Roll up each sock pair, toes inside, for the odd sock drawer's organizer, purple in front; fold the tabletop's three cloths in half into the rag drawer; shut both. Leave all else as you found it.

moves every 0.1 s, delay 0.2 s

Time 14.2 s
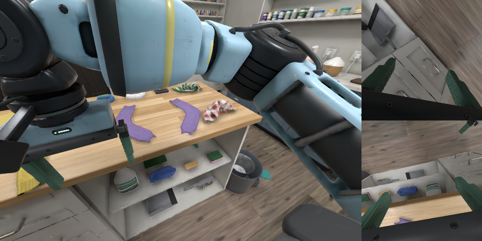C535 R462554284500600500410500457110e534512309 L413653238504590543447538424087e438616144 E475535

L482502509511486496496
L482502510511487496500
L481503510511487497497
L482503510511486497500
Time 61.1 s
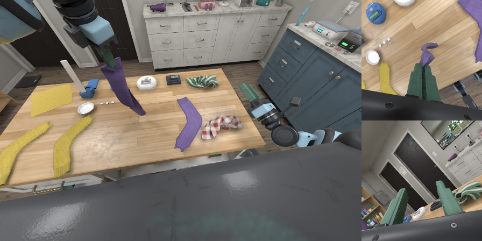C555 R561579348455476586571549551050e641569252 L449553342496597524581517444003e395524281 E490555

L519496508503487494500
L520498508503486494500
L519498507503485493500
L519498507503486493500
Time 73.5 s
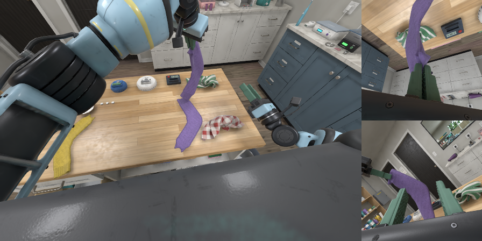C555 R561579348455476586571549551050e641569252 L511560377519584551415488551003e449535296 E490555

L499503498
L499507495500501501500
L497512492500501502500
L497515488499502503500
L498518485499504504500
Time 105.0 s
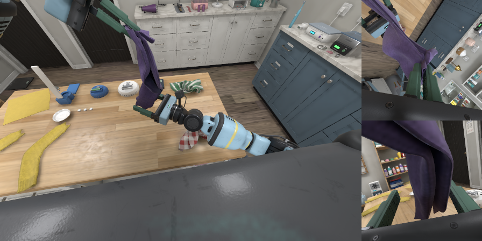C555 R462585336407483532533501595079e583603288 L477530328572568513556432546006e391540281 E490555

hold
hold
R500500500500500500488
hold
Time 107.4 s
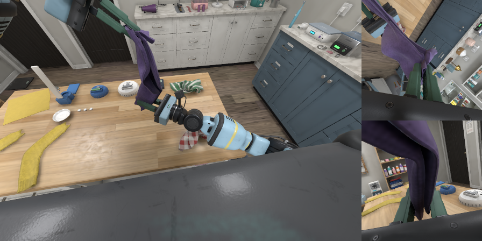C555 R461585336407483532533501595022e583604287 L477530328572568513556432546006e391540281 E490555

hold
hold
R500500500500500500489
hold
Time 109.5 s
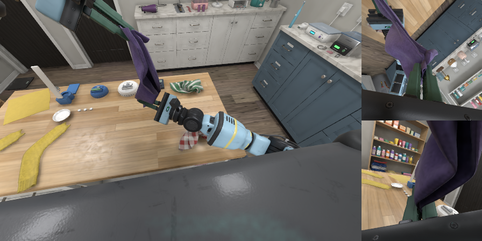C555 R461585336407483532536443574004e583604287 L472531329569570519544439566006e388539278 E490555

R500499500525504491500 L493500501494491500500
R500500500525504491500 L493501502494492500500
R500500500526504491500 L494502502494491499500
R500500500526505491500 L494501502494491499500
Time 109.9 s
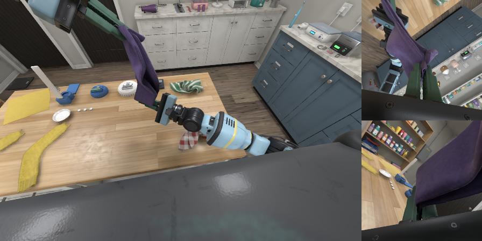C555 R461585336407483532532419549004e583603288 L470531330567571521535444575006e387538277 E490555

R500500500525505491500 L493500501494491500500
R500500500525504491500 L493501501494491500500
R500500500525504491500 L496502501496494499500
R500501500525504491500 L497503501498496499500
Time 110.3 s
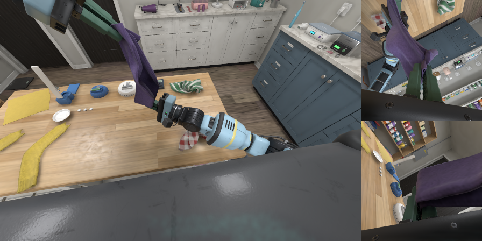C555 R461585336407483532521402507004e583603288 L467532331564573524523452585006e385537276 E490555

R500501500525504491500 L497504501499496499500
R500500500525505491500 L497504500499496499500
R500500500525505491500 L498504500499496499500
R500500500525504491500 L498503500499497498500
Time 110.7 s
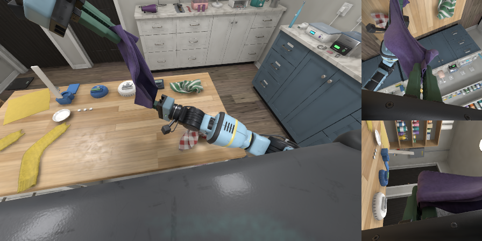C555 R461585336407483532507405468004e583603288 L465534331564572526516454587006e383538274 E490555

R500500500525504491500 L498504500498497498500
R500500500525504491500 L497504500498496499500
R500500500525505491500 L497503500499496499500
R501500500525505491500 L498503500499496499500
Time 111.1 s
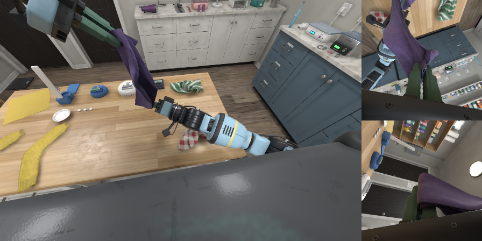C555 R461585336407483532492424436004e583603288 L465535331564572528511456589006e382540273 E490555

R500500500526504491500 L498504500499496499500
R500500500525504491500 L498504500499497499500e495499495
R500500500523504492500 L497504500498497499500
R500500500520504493500 L498503500498497499500
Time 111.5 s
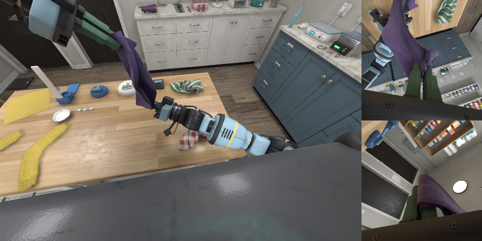C555 R461585336407483532478455413004e583603288 L464537331564571530505457590006e380540272 E490555

R500500500516503494500 L499502500499498499500
R500500500512502496500 L499501500
R500500500506501498500 L499500500500499500500
hold
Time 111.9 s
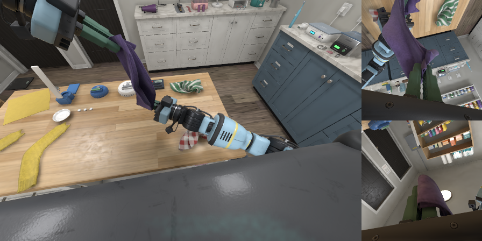C555 R461585336407482532471480406004e583603288 L463538331563571531502459591006e379540271 E490555

hold
hold
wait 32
R500500500505501498500
R500500500511502496500
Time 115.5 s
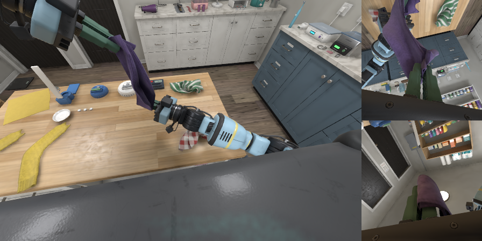C555 R461585336407483532471481406004e583603288 L463538331563571531501459591006e379540271 E490555

R500500500517503494500 L500500500
R500501500522504492500
R500501500526504491500 L500501499
R500500500528505490500
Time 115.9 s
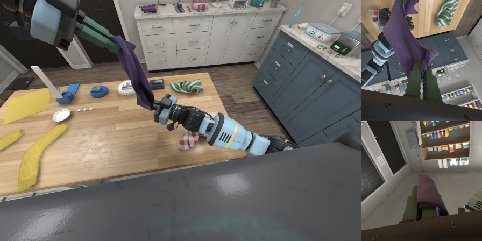C555 R461585336407483533466507406004e583603288 L463538331563571531501459591006e379540271 E490555

R501500500530505489500 L500501500
R500500500530505489500 L500503500
R500501500529505490500 L499504500499501501500
R500501500529505490500 L499504500
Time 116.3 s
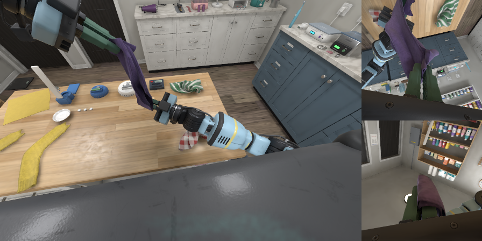C555 R461585336407483532464551422004e583603288 L463539331563571531501459591006e379541270 E490555

R501501500529505489500 L500504499
R501500500530506489500 L499505499500500501500
R500500500530505490500 L499505500499501501500
R500501499529505490500 L499505500499501501500
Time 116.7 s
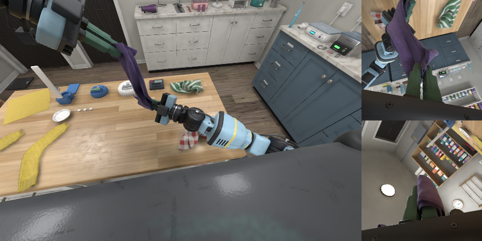C555 R462585336407483532468580450004e583603288 L463541330563572530503460592006e379542270 E490555

R500501500529505489500 L500505500
R500500500529505489500 L500504500500500501500
R500500500529505490500 L499504500
R500501500530505490500 L499505500499501501500
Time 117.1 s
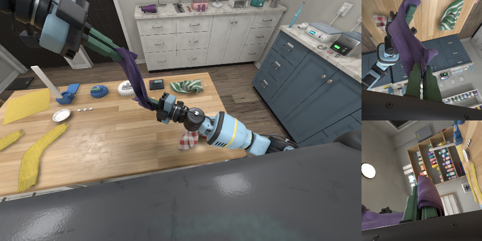C555 R461585336407483532479598493004e583603288 L463544330562573528504461592006e379542270 E490555

R500501500530505489500 L499505500499501501500
R500500500529505489500 L500504500499501501500
R500500500529505490500 L499504499
R500501499530505490500 L499505499
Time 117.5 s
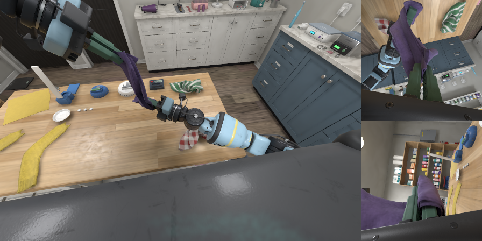C555 R461585336407483532496593537004e583603288 L462546330561575527506462592006e379543271 E490555

R500501499529506489500 L499505500500500501500
R500500500529505490500 L499504500499501501500
R501500501527504490500 L500504500499501501500
R500503499523504491500e501500499 L500505499
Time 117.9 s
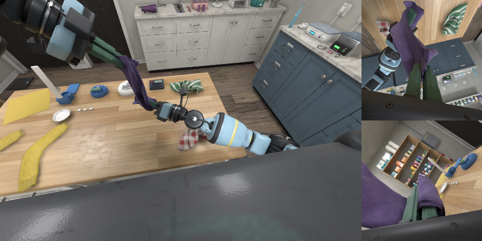C555 R461584336407483533513567573004e584602290 L462548330560576526507463593006e379544271 E490555

R500499500519504494500 L500501500500500501500
R500502499513503495500 L499502500
R500501500507501497500
hold
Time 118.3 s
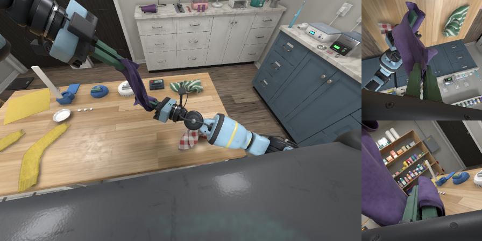C555 R461585336407482533524537590004e583603288 L462550330559577525508464593006e379544271 E490555

R500501500
hold
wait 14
R500500499504501499500e503495504 L501500500500501501500
R500500499509502497500e505489510 L503501500500501503500
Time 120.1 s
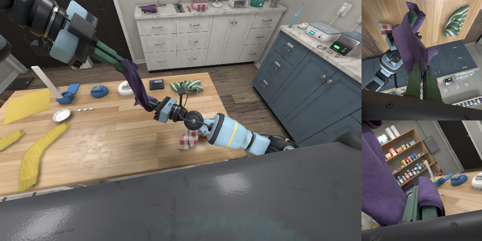C555 R461585336407483532525535590004e583603288 L462550330559577525508464593006e379544271 E490555

R501500500515502495500e507484515 L504503500500501505500
R501501500519503493500e506485513 L506504500500501506500
R500500500522504492500 L507504500500501507500
R499499500524504491500e501494505 L507505499500501507500
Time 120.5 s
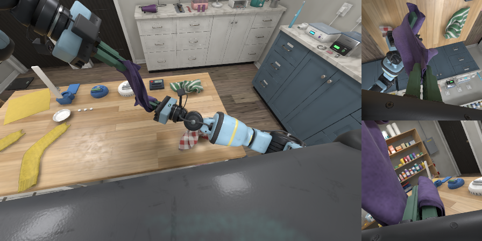C555 R462585336407482532529518594004e585597293 L463551330555580523512465593006e382543273 E490555

R500501500525504491500 L507506499500501508500
R500500500524504491500e502495504 L506505500500501508500
R500500500524504491500 L506505500500501507500
R500500500525505491500 L505506501500501506500
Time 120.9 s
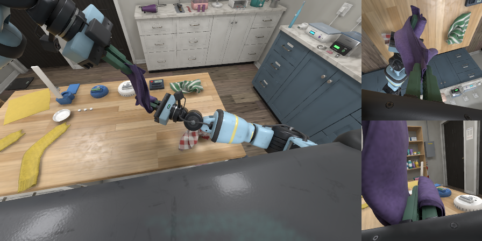C555 R462585336407482532535485593004e586595295 L466554330547585523516466593006e385541276 E490555

R500500500525505491500e501495504 L504506502499501505500
R500500500525504491500 L502505502499500505500
R500500500526504491500 L502504502500500505500
R500500500525505491500e501495503 L502505503500500504500
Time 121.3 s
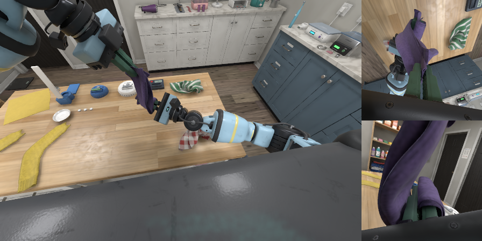C555 R461585336407482533537449578004e586594296 L468556330539589521521469593006e388539279 E490555

R500500500525505491500 L502505503500500504500
R500500500524504491500 L502505502500501504500
R500501500525504491500 L502506502500501505500
R500500500525504491500e501495504 L502506503500500505500
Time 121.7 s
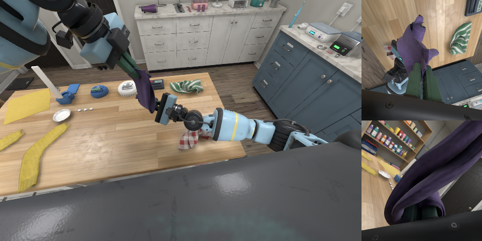C555 R461585336407482532532417546004e587591298 L469559332532592521523471593006e392537281 E490555

R500500500525505491500 L502505502500500504500
R500500500525505491500 L502505502500501504500
R500499500523504492500 L501504502500500504500
R500500500520503493500e501493505 L502504502500500504500
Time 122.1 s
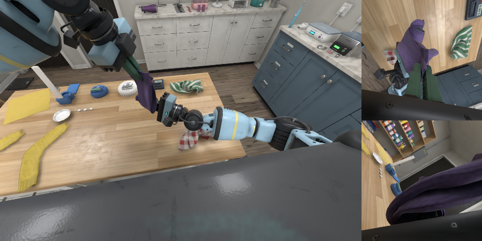C555 R461585336407482533522403510004e587589299 L470561333526594521526472593006e395537283 E490555

R500500500516503494500 L502503502
R500500500511502495500 L501503501500500502500
R500500500506501498500
L500500500
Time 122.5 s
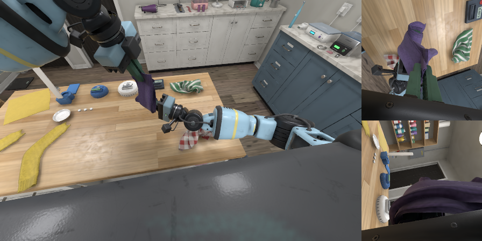C555 R461585336407482532513402484004e587588301 L471563333522595520528474592006e396536284 E490555

hold
hold
hold
Re499507495
Re498516488
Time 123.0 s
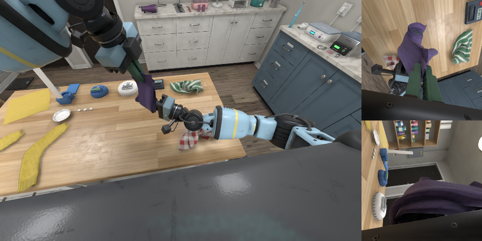C555 R462585336407482532511403479004e587588301 L471563333521596521528474592006e397536284 E490555

R500501499500500499500e497522484
Re495522483
Re494522482
Re492521482
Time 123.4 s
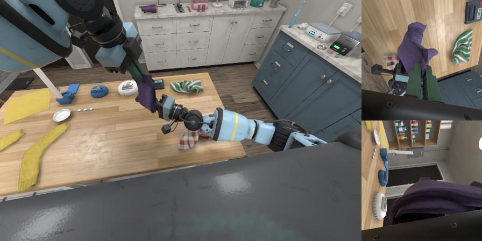C555 R461585336407483532511403479004e586593297 L471563334521596521528474592006e397536284 E490555

R499501500e490521481
Re489521480
R500500500502501500500 L499500500
R500501500504501498500 L498501501499501499500
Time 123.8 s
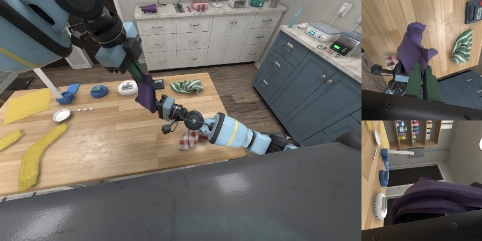C555 R461585336407483532511403479004e582605286 L471563334521596521528474592006e397536284 E490555

R500500500508501497500e503494506 L497502502498501498500
R500500500513502496500 L496503503497500497500
R501500501516503494500 L495503504497500496500
R500500500517503494500 L494504504497501496500
